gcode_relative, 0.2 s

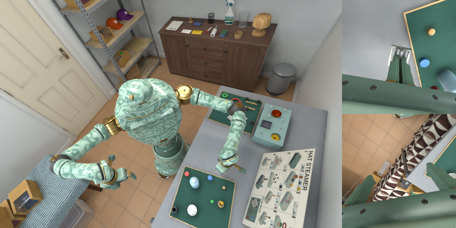R 408 -244 282, 0 0 -100, 0 100 0, 110. L 503 275 92, 0 -1 -100, 32 -95 1, 3. Base. Camera 698 72 1072, -58 4 -81, 34 92 -19

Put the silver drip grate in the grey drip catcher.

T2 G91 G1 X-16.3 Y44.8 Z6.4 A0.4 B0.2 C2.6 S0.4
